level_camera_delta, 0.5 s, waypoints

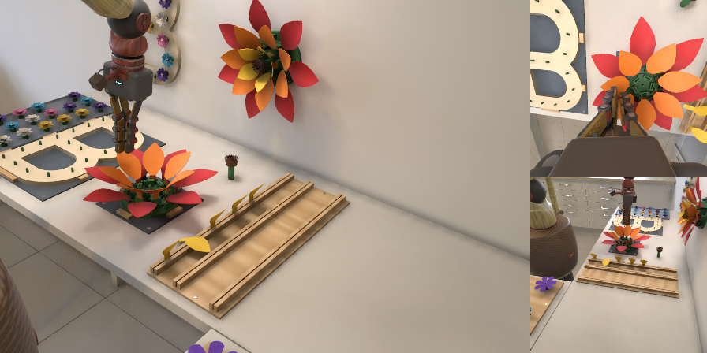R -271 524 992, -10 99 2, 87 10 -48, 3. Base. Camera 647, 3 51 86, 100 -6 0

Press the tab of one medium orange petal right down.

R510499480498610505497 B500500500
